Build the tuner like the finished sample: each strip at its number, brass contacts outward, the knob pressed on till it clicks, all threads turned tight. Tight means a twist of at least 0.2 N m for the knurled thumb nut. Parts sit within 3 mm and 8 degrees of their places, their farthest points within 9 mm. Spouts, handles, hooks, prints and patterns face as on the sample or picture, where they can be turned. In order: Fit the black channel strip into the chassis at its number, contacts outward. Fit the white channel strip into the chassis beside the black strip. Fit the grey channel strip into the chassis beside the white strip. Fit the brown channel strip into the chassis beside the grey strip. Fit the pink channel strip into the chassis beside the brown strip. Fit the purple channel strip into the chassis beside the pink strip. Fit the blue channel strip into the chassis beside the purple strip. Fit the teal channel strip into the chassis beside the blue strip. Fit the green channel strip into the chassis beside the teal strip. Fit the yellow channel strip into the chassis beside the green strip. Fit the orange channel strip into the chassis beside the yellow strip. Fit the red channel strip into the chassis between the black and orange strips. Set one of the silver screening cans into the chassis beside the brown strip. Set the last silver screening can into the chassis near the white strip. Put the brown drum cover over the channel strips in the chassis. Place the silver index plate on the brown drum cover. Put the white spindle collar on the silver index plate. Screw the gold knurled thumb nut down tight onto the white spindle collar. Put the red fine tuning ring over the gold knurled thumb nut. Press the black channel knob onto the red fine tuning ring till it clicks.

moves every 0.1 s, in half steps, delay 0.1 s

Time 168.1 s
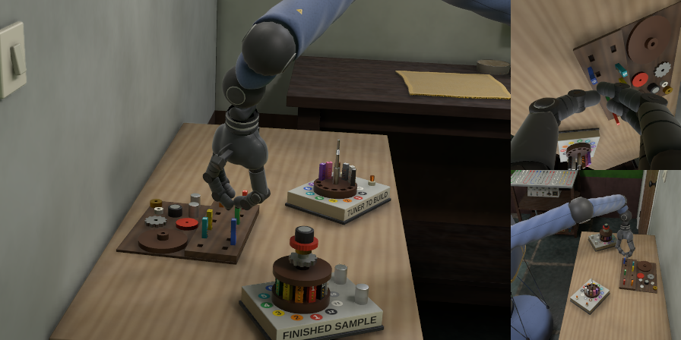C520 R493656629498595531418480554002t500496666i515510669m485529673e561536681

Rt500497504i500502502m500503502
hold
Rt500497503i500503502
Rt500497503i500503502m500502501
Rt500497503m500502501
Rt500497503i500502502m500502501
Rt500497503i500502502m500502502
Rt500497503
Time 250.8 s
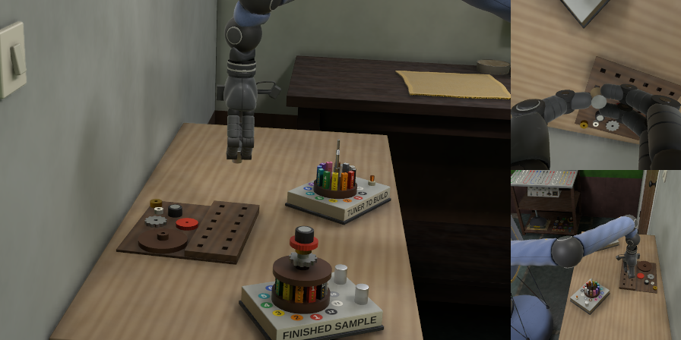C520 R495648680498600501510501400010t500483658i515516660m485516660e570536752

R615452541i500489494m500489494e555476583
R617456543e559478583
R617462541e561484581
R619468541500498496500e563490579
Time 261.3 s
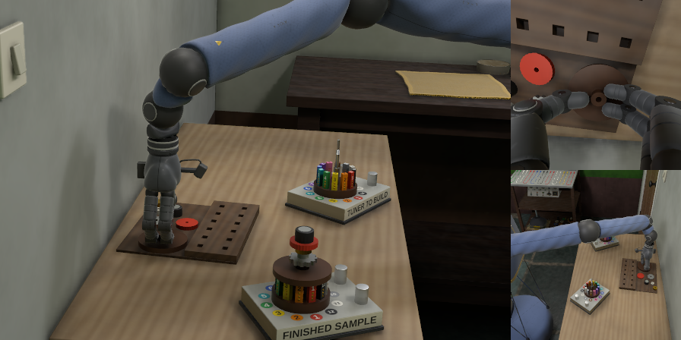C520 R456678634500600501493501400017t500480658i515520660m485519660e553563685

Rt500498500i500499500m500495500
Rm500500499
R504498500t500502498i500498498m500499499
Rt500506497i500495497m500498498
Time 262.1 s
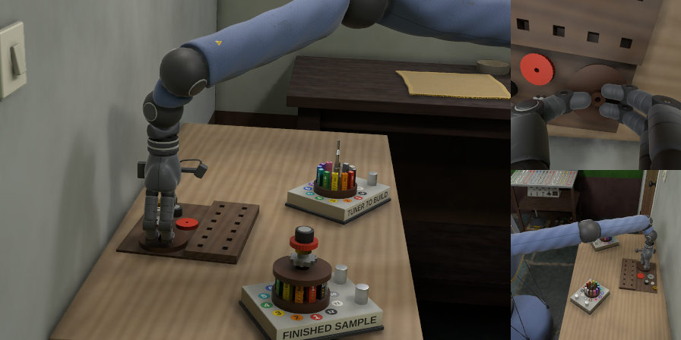C520 R457678635500600501493501400013t500482658i515517660m485516660e553563685

Ri500494498
hold
Rt500505498m500495498
R504492498
R504480498i500494497
R508464502t500506498e504480496
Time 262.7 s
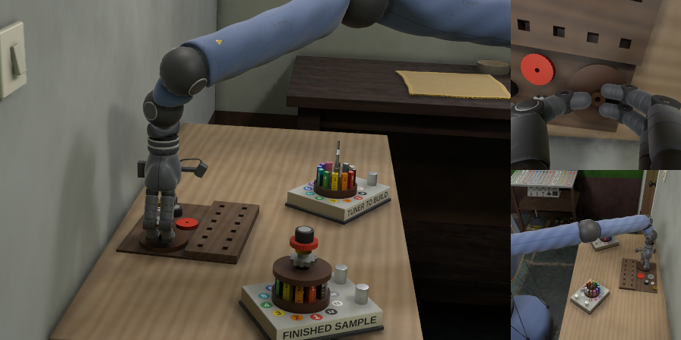C520 R457677634500600501493501400012t500482658i515516660m485516660e553563685

R516450508i500493497
R534442522500498500500t500506497m500494497
R556440537i500493496
R577440551500496500500t500506497i500492496
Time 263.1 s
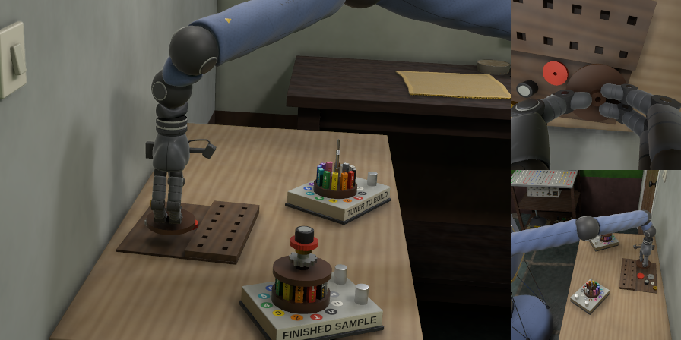C520 R462667638500600501494501400011t500483658i515517661m485516660e554554692

R589444557
R595448561498496498500e527442612
R597450563498494496500e531448606
R597452563500494496500e535458604
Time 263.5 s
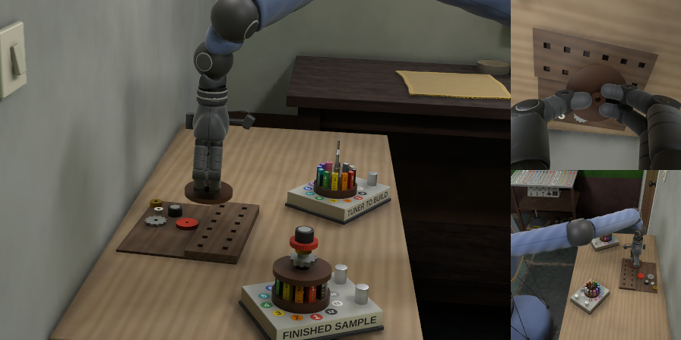C520 R481656651499600500497500400011t500483658i515516660m485516660e560539719

R597454565500494496500e539464602
R599454563500494496500e543466597
R599454563500494496500e547468595
R599456565500494496500e551472591
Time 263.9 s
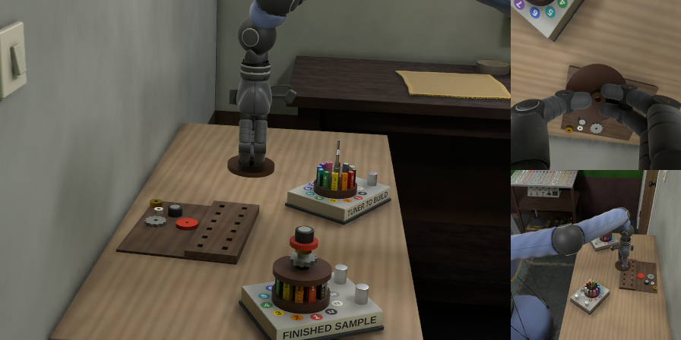C520 R502646664499600499502500400011t500483658i515516660m485516660e570529742

R599460565500494496500e555476589
R599460565500494498500e557478587
R599462565500494498500e561482587
R599468563500496496500e561488583
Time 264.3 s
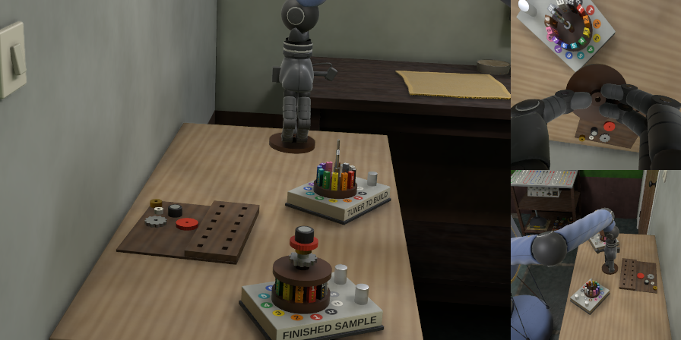C520 R523637679499600499506499400011t500483658i515516660m485516660e584522763

R599476563500496496500e561496581
R587486557e555502571
R569502545502498496500
R546512529
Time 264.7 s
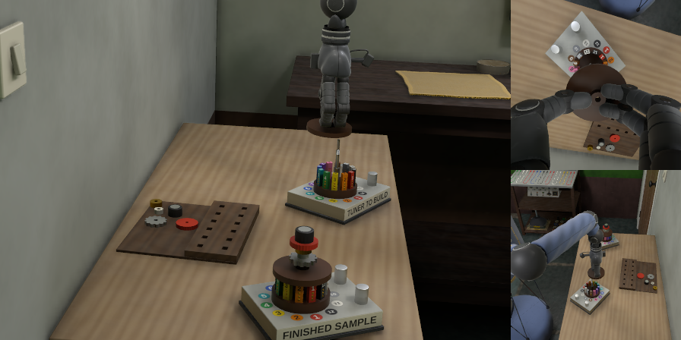C520 R543633691499600498509498400011t500483658i515516660m485516660e598520781

R524518514
R512514504
hold
hold
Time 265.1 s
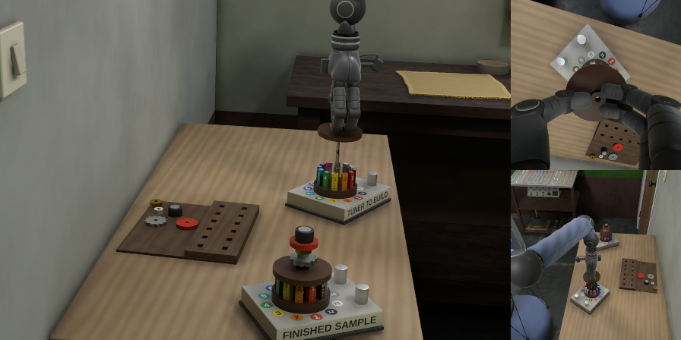C520 R547637695501600499509499400011t500483658i515516660m485516660e601522786

hold
R502500498498500500500
R500504498494500498500
R500508500492500498500
R502510500490500498500
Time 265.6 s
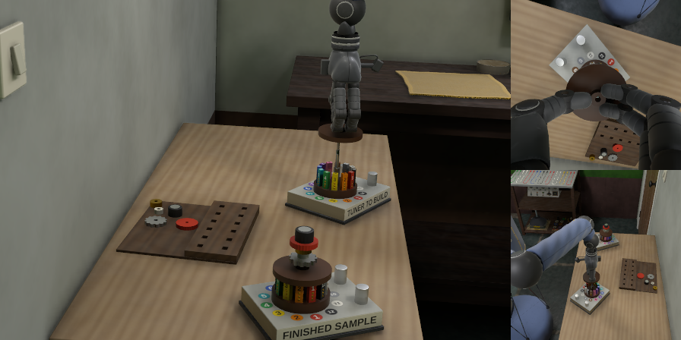C520 R548637695502600497509497400011t500483658i515516660m485516660e601523787

R502512498
R502514498
R502520496
R502524498e494514502
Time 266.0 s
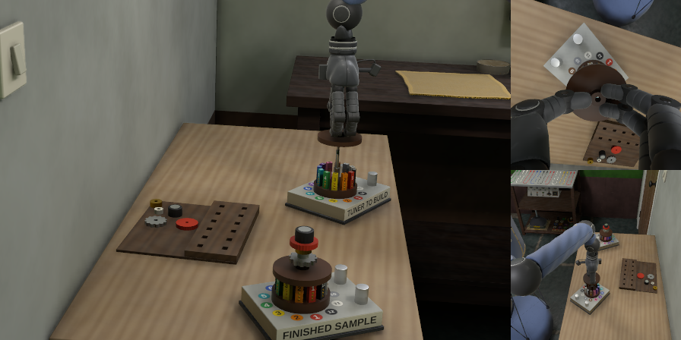C520 R547640695503600493509492401011t500483658i515516660m485516660e602527790

R502526498e494514502
R504526498t500505498i500492495e494516504
R504526500
R502528500
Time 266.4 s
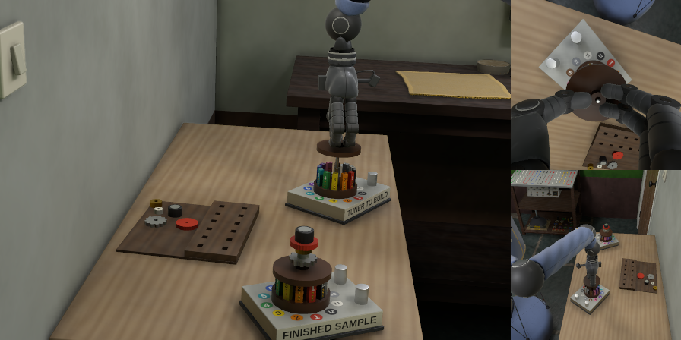C520 R547647694503600493509492401011t500482658i515516660m485516660e600530790

R504530500
R504528498
R504526498
R504522500
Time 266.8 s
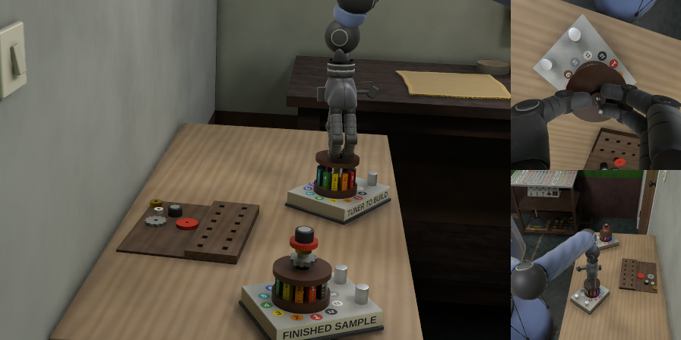C520 R547653694503600493509492401011t500482658i515516660m485516660e598533790

R504516500
R504510500
hold
hold
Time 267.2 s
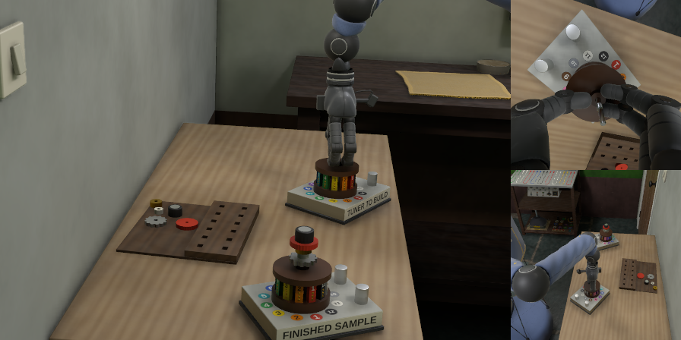C520 R547657694503600493509492401011t500482658i515516660m485516660e597536790

hold
Rt500503499i500496498m500496498
Rt500500499i500499500m500499500
Rt500498500i500502500m500502500
Rt500497500i500503500m500503500
R504498498t500497500i500504499m500504499
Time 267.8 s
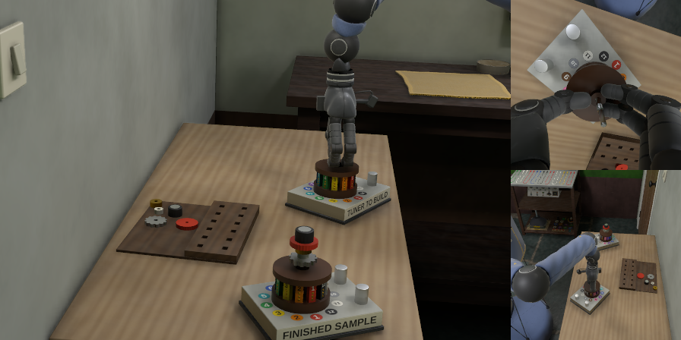C520 R547658695503600493509492401013t500481657i515517660m485517660e597536790

Ri500503500m500503500
hold
Rm500501500
Rt500499501i500501500
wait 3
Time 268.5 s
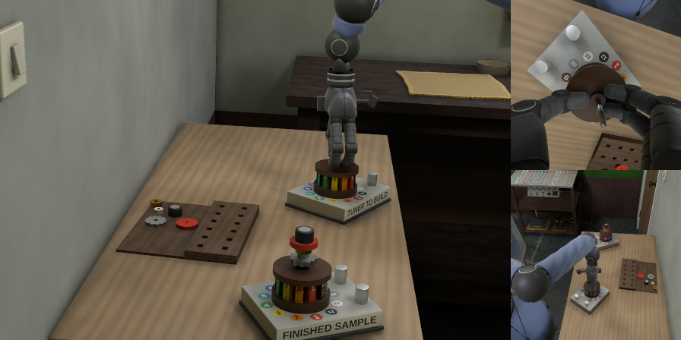C520 R548658695503600493509492401021t500478658i515521660m485521660e597536790

R502486498t500495500i500504500m500504500e506492502
R502470498t500486500i500512500m500512500e510484502
R502446498t500488500e516476504
R502430498t500492501e520470504
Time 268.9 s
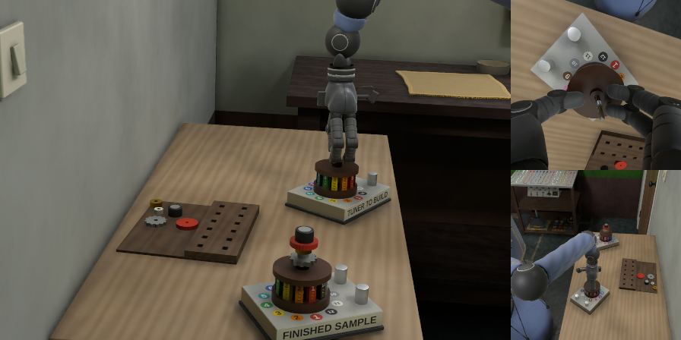C520 R548654695503600493509492401036t500470658i515527660m485528660e598534790

R500432498t500498500e518472502
R496446496e512478498
R478462488e496484484
R456476479e478490470
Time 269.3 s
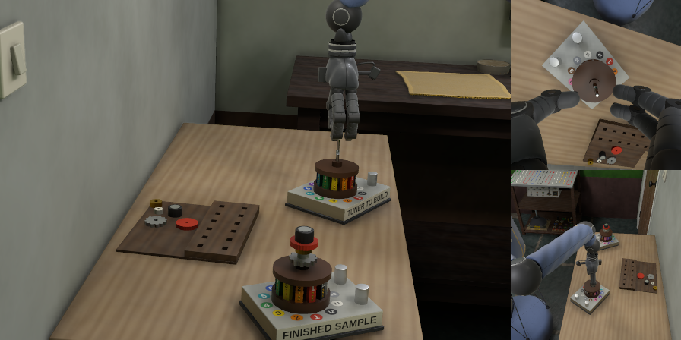C520 R546641694502600492509492401045t500465658i515533660m485533660e602527790

R428492469502496500500e457496451
R406506461502492500500e441500433
R393516455502488502500e433506419
R387522453504486504500e433510413
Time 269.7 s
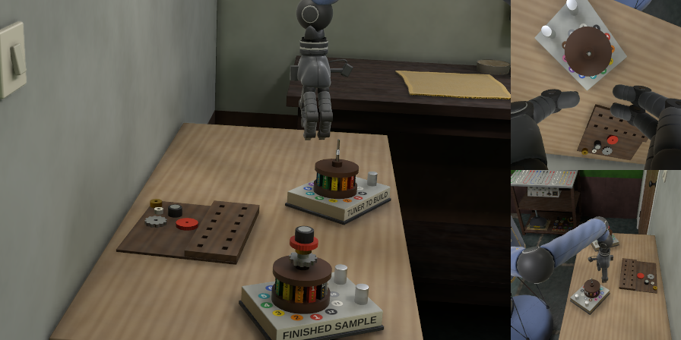C520 R529640688504600493513493401045t500465658i515533660m485533660e593525779

R387528453504486504500e433516407
R387532453504484504500e435522405
R387532455502484506500e439524403
R385536455502486506500
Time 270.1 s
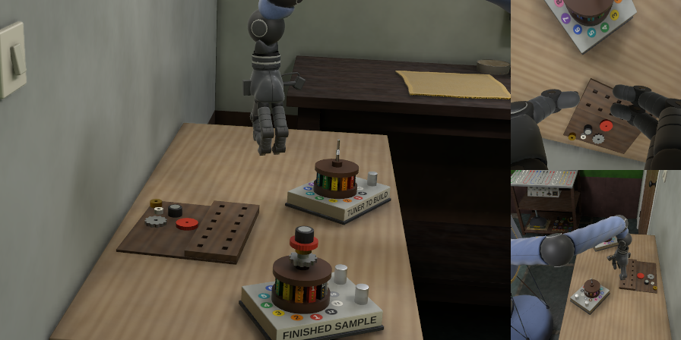C520 R503647678504600496524495403045t500465658i515533660m485533660e578527759

R387536455504486506500
R387540455504486506500
R387540453504484506500e448548377
R389542455504484506500e452554367
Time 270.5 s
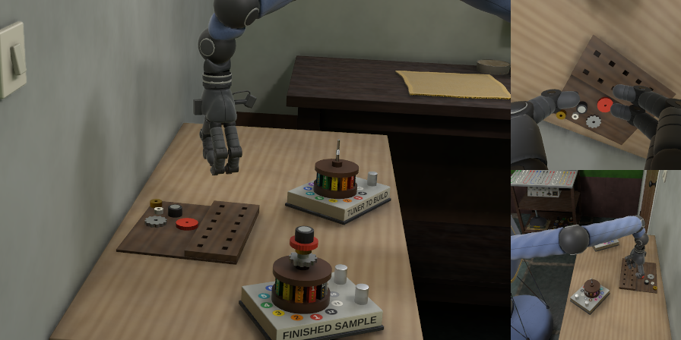C520 R478656669502600498535498406045t500465658i515533660m485533660e565535735

R393544455502486506500e456568367
R401550459502490506500
R424550469502494506500e469596396
R450548479502496504500e479588422
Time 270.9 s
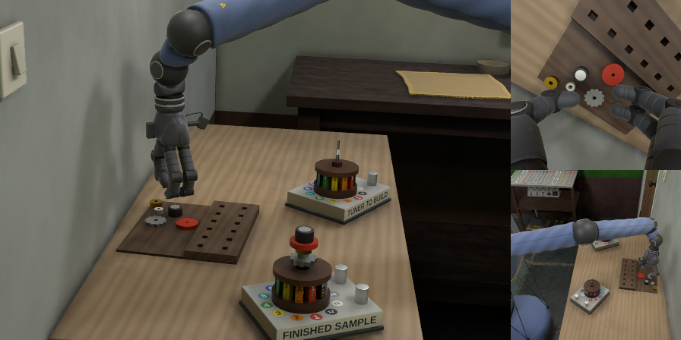C520 R456666661501600500543499410045t500465658i515533660m485533660e556548707

R474540490e487564452
R492528496
R500512500
hold
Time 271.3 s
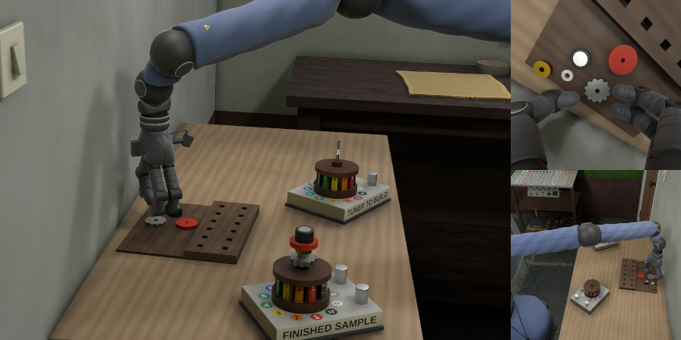C520 R450674659501600500544500410045t500465658i515533660m485533660e553560697

hold
R502508498
R502518498
R504524500
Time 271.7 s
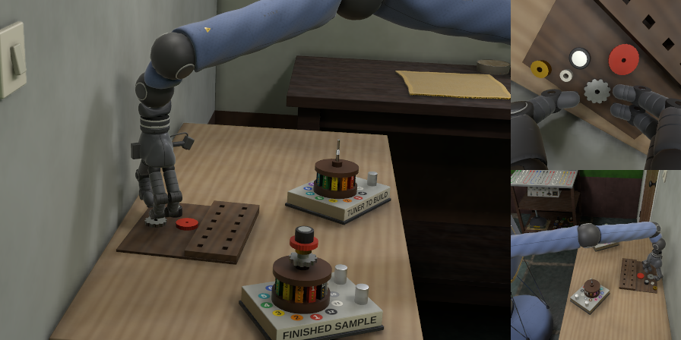C520 R450676659500600501544500410045t500465658i515533660m485533660e553561697

R504522500
R504516498
R502510498
R502504498
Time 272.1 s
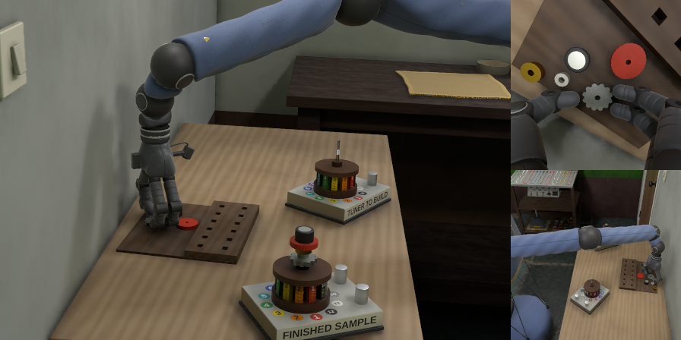C520 R450680659500600501544500410045t500465658i515533660m485533660e552564697

hold
hold
Rt500502500i500496500m500496500
Rt500510500i500488500m500488500
Ri500488500
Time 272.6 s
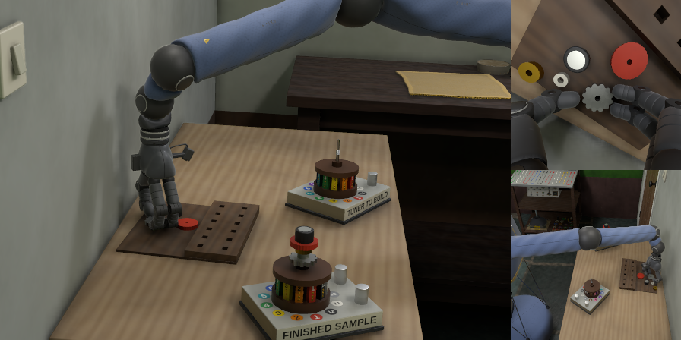C520 R450681659500600501544500410045t500466658i515532660m485533660e552565697

Rt500506500i500497500m500497500
Rt500500499i500502499m500502499
Rt500502498i500500498m500500498
Rt500503498i500497498m500497498
Ri500497499m500498499
Rt500504499i500496499m500496499
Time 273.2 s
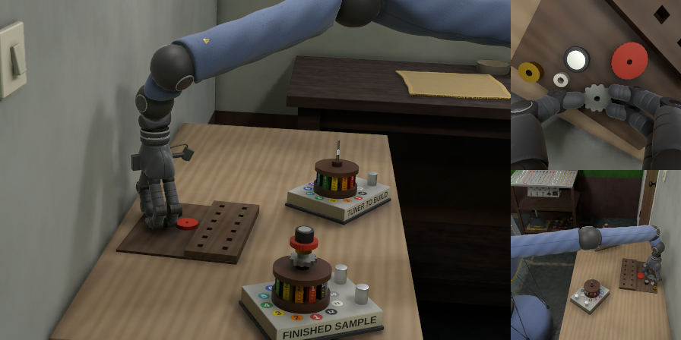C520 R450681659500600501544501410030t500473657i515526659m485525659e552565697

Rt500505499i500496499
Ri500495499m500496499
R504496500m500495499
R504486500
R506472500t500505498i500494498
R516452502t500506498m500495498
R532438510
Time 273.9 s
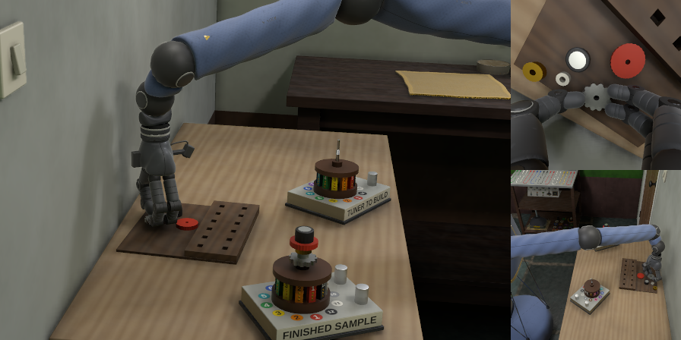C520 R450678659500600501544501410029t500473658i515525660m485525660e552563698

R558432523500498500500
R582438531500496500500
R598440537500494498500
R608442539500494496500
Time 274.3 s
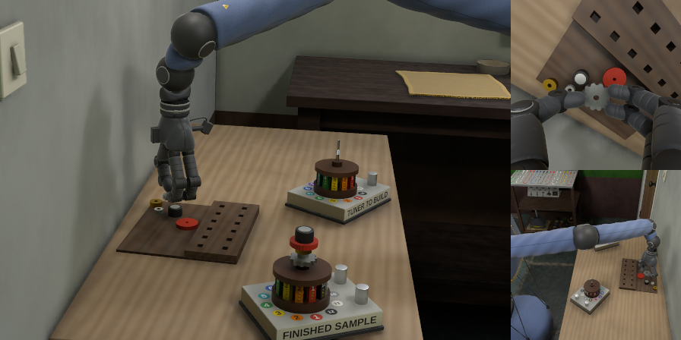C520 R462666663499600501546501411029t500473659i515525660m485525660e557548716

R613446541500494496500
R617448541500494498500
R615448541500494498500e549456595
R617448543500494496500e551458587
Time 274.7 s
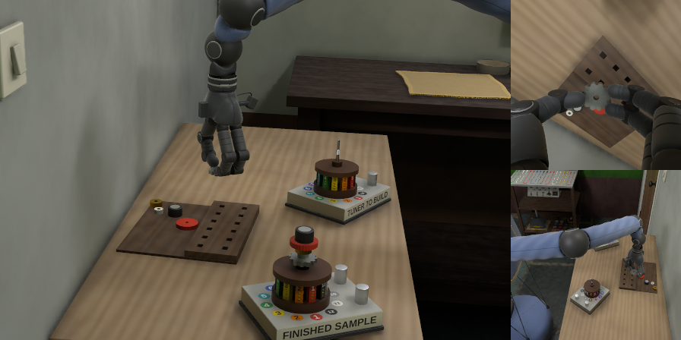C520 R486654672499600501550502413029t500473659i515525660m485525660e566536741

R617450541500492494500e553464585
R615452541500492496500e555470583
R617456543500494496500e557474581
R619458545500494496500e561478579
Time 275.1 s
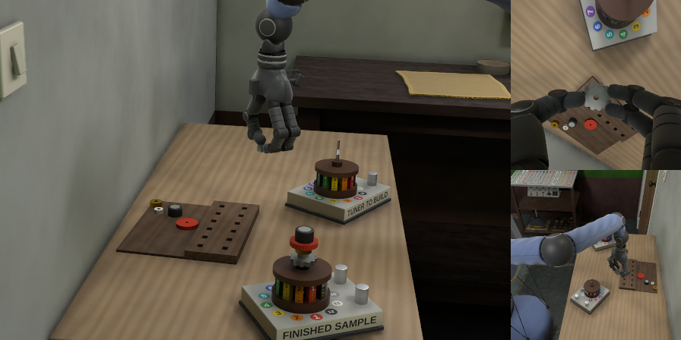C520 R510643681499600501554501416029t500473659i515525660m485525660e580526761

R619464543500494496500e561482575
R615472541500494496500e561486571
R596486535e555476549
R576502527e542478531
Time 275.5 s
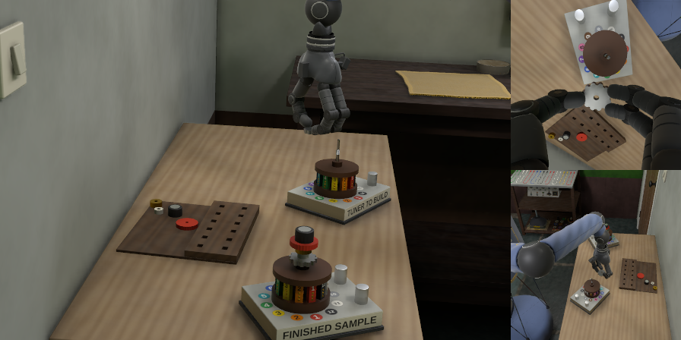C520 R536636690499600500558501419029t500473659i515525660m485525660e595521778

R548512513e522492518
R524518506
R508512502
hold
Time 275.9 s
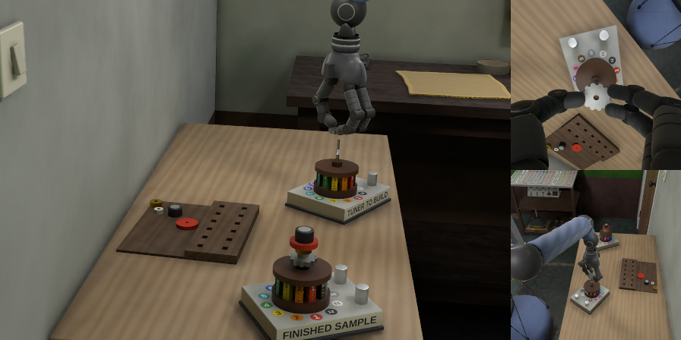C520 R547638694500600500558500419029t500473659i515525660m485525660e601518783

hold
hold
R504500496504500502500
R502504496506500504500
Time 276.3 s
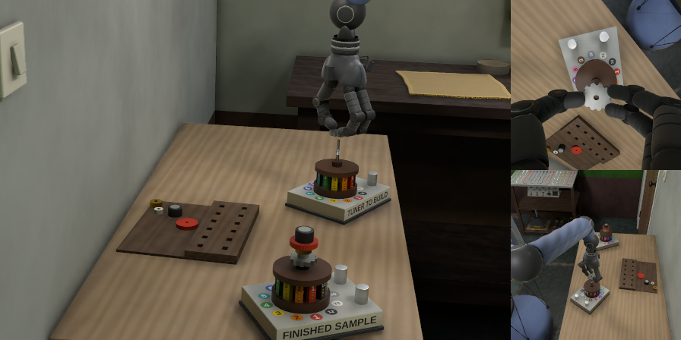C520 R547639694501600500558500419029t500473659i515525660m485525660e601519783

R502506496508500508500
R504506496508500510500
R504510498
R502514498502500502500
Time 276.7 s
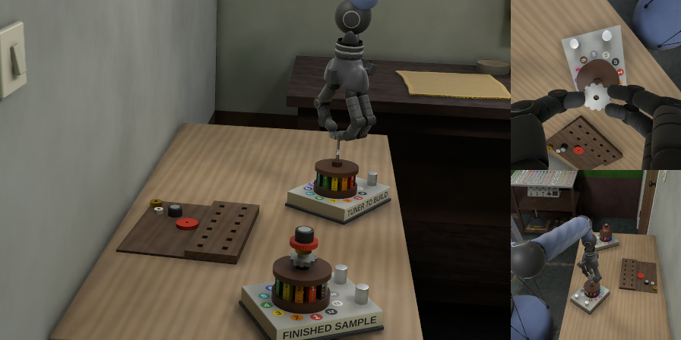C520 R547641694496600506558507419029t500473659i515525660m485525660e599517780

R502522500
R502528498
R502530498
R504530498e490516502
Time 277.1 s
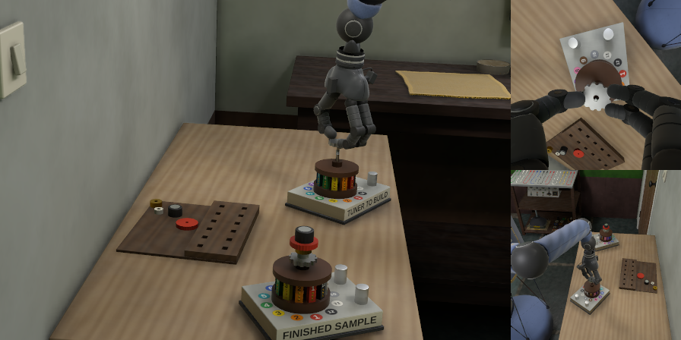C520 R547646694495600506558508419029t500473659i515525660m485525660e596520779

R504526498
R504524500
R504518500
R504512498
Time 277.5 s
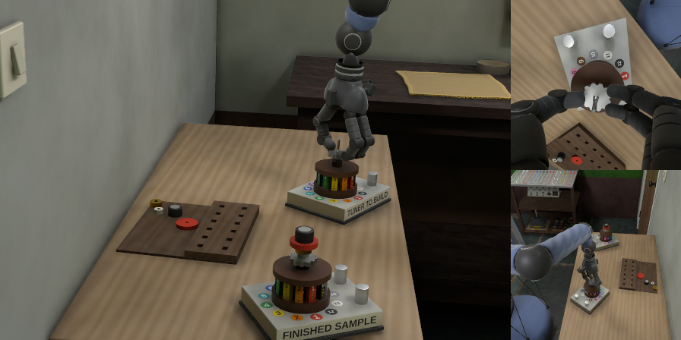C520 R547652694495600506558508419029t500473659i515524660m485525660e594523779

R504504498
hold
hold
hold
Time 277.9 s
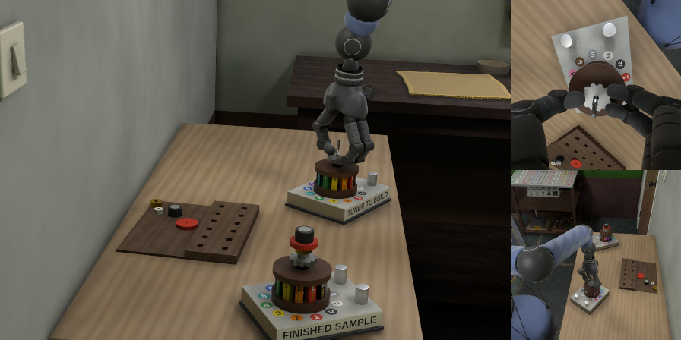C520 R547654694495600506558508419029t500473659i515524660m485525660e593524779

Rt500504498i500498499m500498499
Rt500500501i500499500m500499500
Rt500498500i500502500m500502500
Rt500497500i500503500m500503500
R502498498t500495500i500505500m500505500
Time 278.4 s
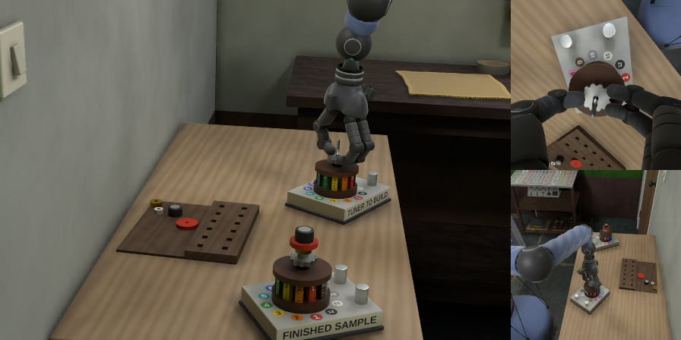C520 R547654694495600506558508419030t500472659i515525660m485525660e593524779

Rt500495500i500506500m500505500
Rm500504500
Rt500498499
hold
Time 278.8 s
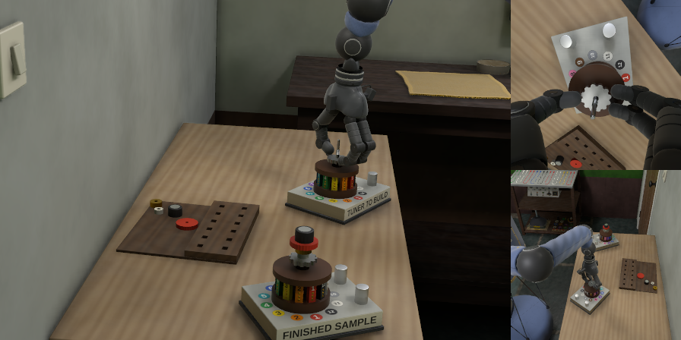C520 R547654694495600506558508419040t500467659i515530660m485530660e593524779

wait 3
R502486498t500507500i500495500m500495500
R502472498
R502452498i500495500m500495500
R502440498t500503500i500495500m500495500e522470504
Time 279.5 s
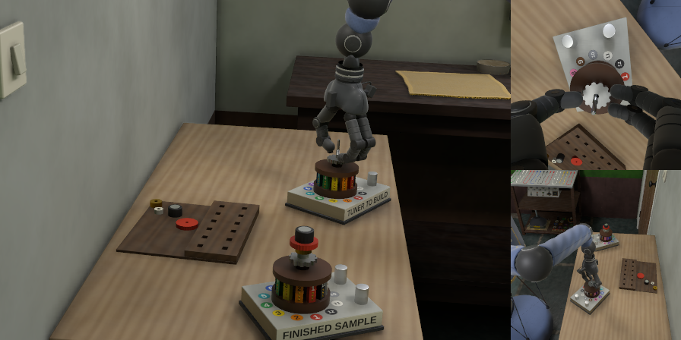C520 R547652694495600506558508419034t500471658i515528660m485528660e594523779

R500442498
R494452496t500502500
R474468492t500499500
R450482487500504500500t500501499i500498499m500498499
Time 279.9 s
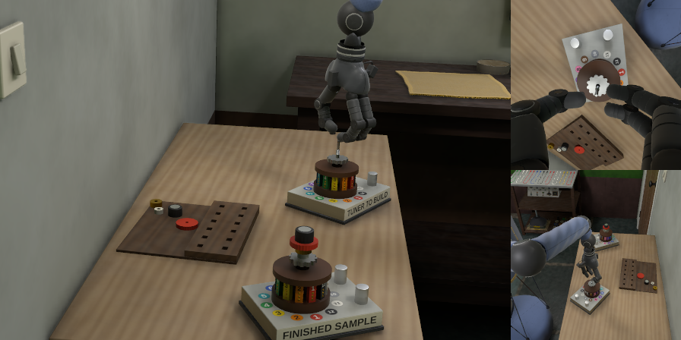C520 R547640694495600506558508419027t500474658i515524660m485524660e599517779

R424498479500514498500t500499500i500499500m500499500e463506458
R406508473500524498500t500502499i500498499m500498499e451512445
R394516471500530500500t500501501i500500501m500500501e443526443
R390524471498534502500e441536441
